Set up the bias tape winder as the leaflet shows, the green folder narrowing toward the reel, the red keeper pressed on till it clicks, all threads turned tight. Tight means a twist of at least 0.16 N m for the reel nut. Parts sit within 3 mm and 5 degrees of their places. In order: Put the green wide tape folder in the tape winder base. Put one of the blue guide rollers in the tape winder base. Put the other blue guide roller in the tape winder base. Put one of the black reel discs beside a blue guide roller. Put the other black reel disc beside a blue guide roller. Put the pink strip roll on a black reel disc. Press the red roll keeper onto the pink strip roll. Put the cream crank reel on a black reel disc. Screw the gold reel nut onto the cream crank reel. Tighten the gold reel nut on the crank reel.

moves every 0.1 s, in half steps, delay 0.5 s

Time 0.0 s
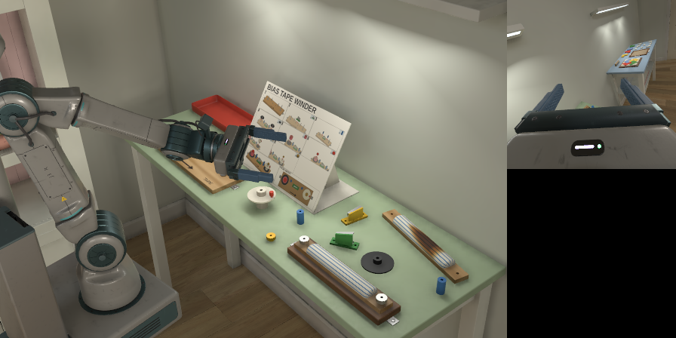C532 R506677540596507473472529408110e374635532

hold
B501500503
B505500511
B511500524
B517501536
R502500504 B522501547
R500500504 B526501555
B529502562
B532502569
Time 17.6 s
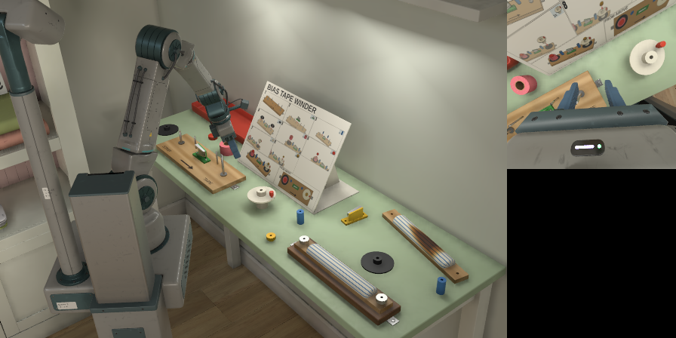C532 R475761684530595506516501401050e433641624

R571520413499522484500
R569520414497522482500
R569518414497522482500e519520531
R567516416497520482500e529522527
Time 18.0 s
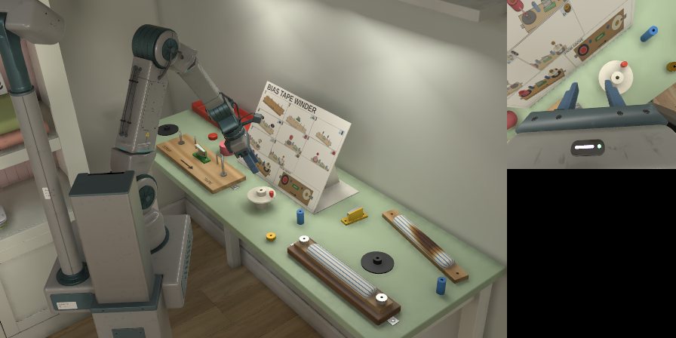C532 R491764666543590500499500400050e433641624

R558516428496518486500
R542512447496514490500
R523504469498508492500
R510500488
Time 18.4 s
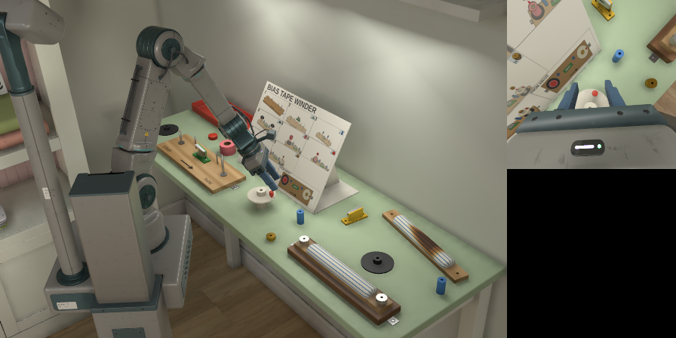C532 R506769647553584491483500401050e436645630

hold
hold
hold
hold
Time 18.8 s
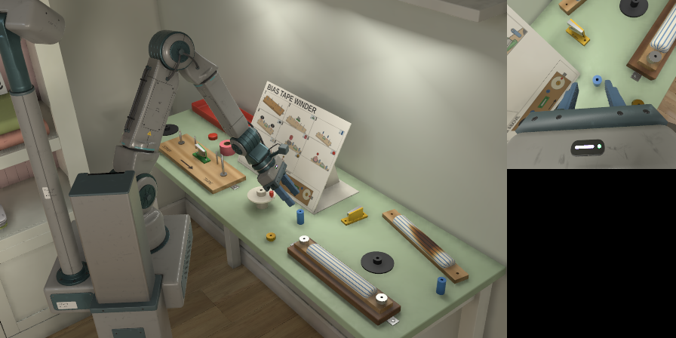C532 R517772633558579482471500404050e441648633

R508512494
R516524487500502500496
R516532489
R508536496500500500496
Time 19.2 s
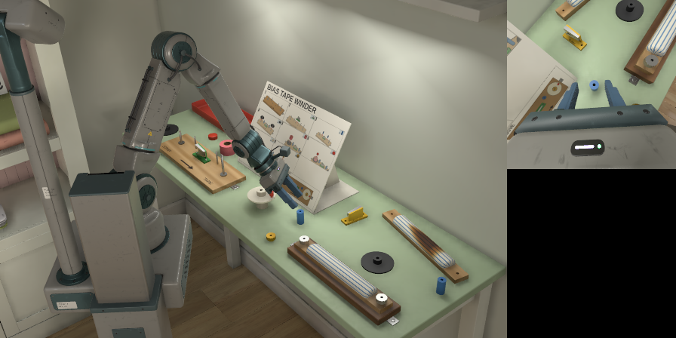C532 R518772632559579482471500404050e442648633

R502536498
R500534500500500500492
R502522500
R500508500
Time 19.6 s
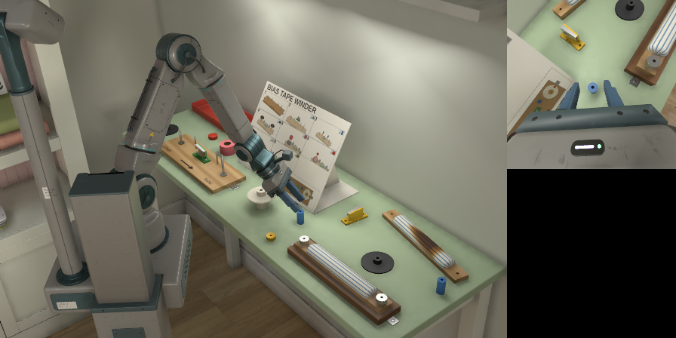C532 R520776630559579481470500405046e446651634

hold
hold
R500502500500500500477
hold
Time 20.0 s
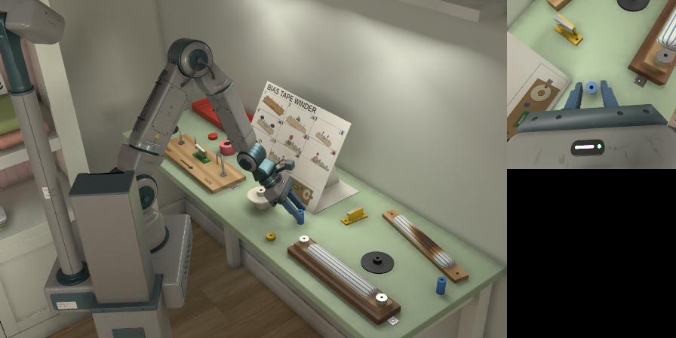C532 R521783630559579481470500405034e452656636

R500500500
hold
hold
hold
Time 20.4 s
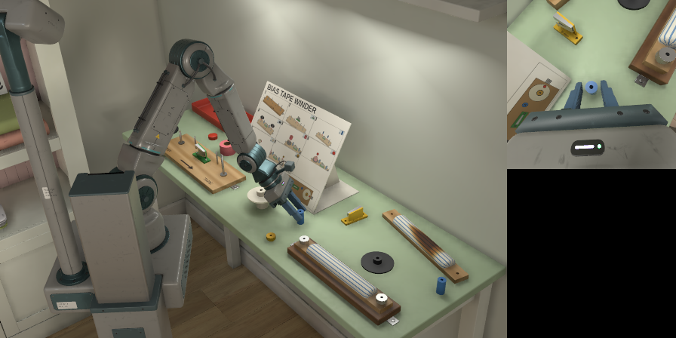C532 R521783630559579481470500405021e452656636

R496472510500498500500
R489446524500494500500
R474436551500488498500
R463442575500480498500
R455452592500476498500
R449462594500474498500
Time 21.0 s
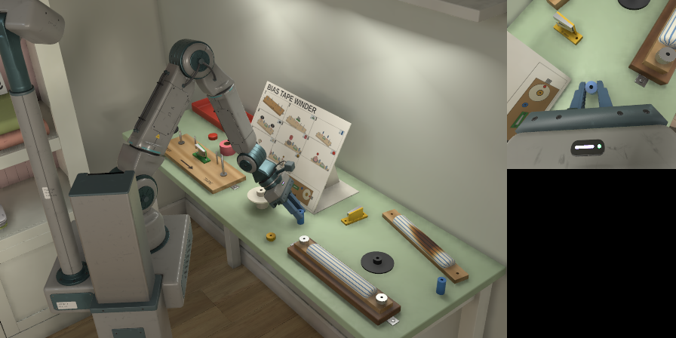C532 R521781631559579482470500404021e450654636

R445470594500472498500
R441474596500470498500
R439476596500470500500
R435480594500468500500
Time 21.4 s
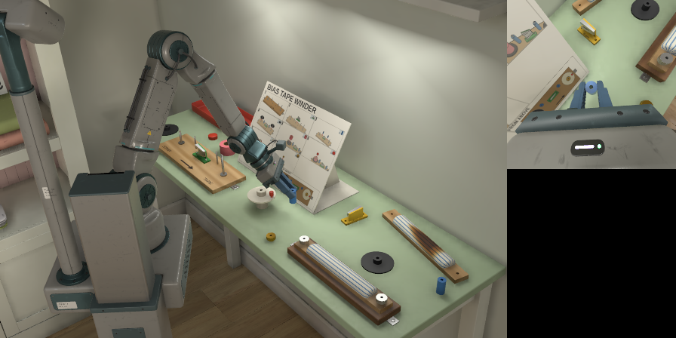C532 R513769646562578490484500401021e436647634

R433484592500468500500
R431488592500466500500
R429492593500466502500
R427494591500466502500
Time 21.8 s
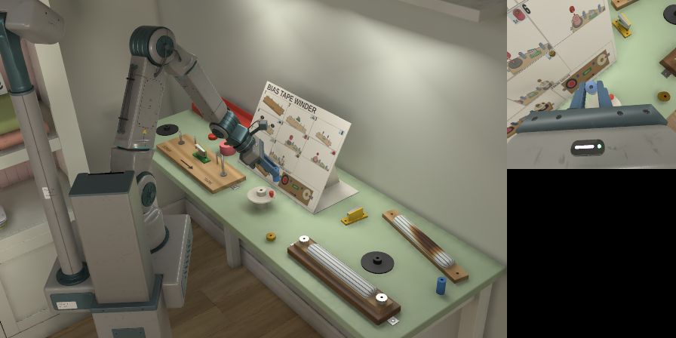C532 R500763666563577503505500400021e427643632

R425496591500464502500
R423498589500464502500
R423500587500464502500
R423500585500466502500
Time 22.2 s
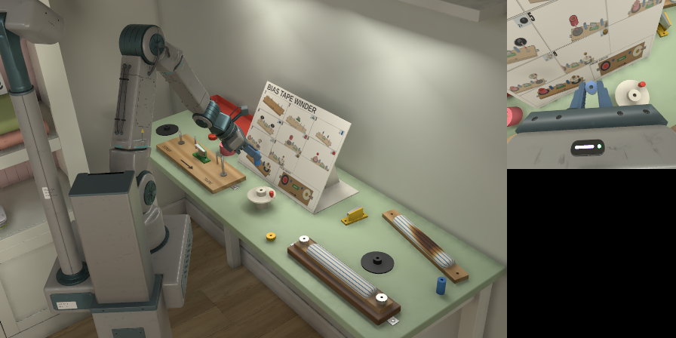C532 R485760686560577519530500405021e421642633

R434500572500470502500
R452500556500478502500
R473500533500488502500
R490500512500496500500
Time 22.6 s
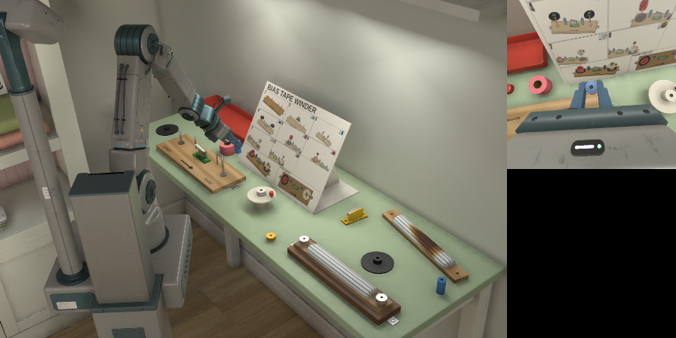C532 R469759706552578534554500416021e417643636

hold
hold
hold
hold
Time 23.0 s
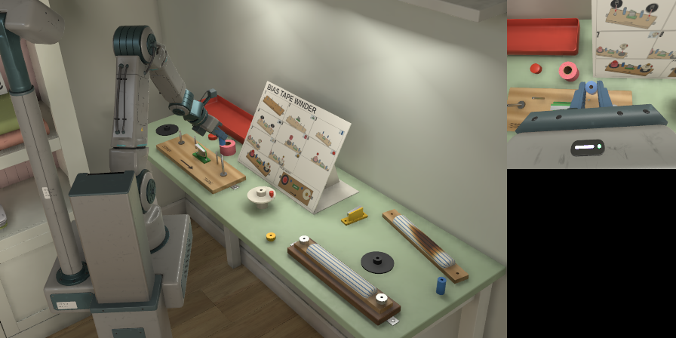C532 R458760718545579541567500426021e416645639

R486504490
R473508483
R475516485
R486524490
R496522498
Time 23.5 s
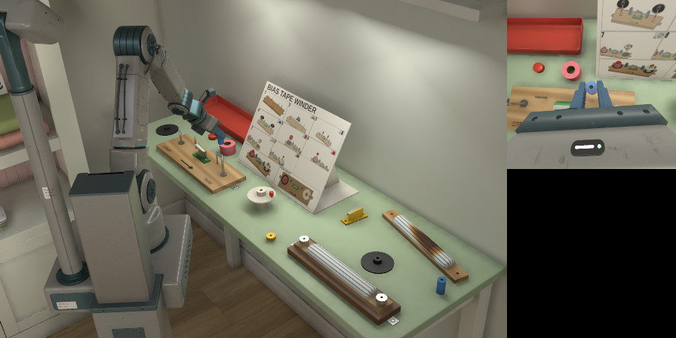C532 R458760718545579542568500426021e416645640

R498516500
R500514498
R500516498500498500500
R500522500
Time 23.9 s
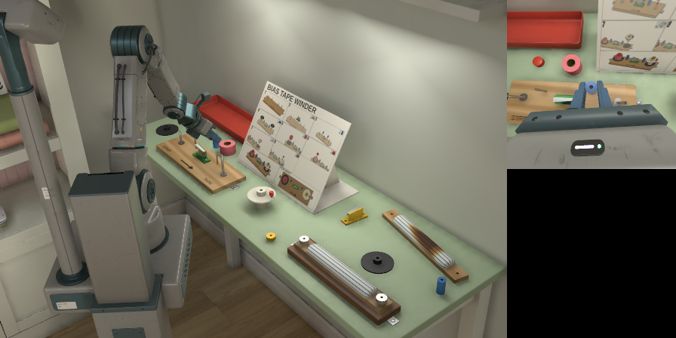C532 R453763715545579542568500426021e414645640

R500528500
R500536500
R500538500
R500536500
